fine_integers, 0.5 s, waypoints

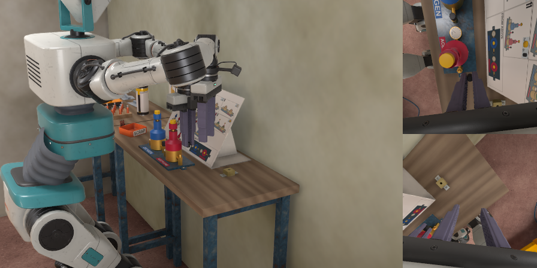R 341 -293 164, 0 0 -100, -78 -63 0, 48. L 372 -122 85, 0 0 -100, 100 5 0, 12. Base. Camera -354 -1477 629, 47 82 -32, 87 -50 0
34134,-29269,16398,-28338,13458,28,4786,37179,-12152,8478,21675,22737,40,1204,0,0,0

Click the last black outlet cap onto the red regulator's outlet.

34124,-29220,16383,-28347,13454,50,4786,34489,-11736,6897,22416,21929,36,12,-1,3,-1
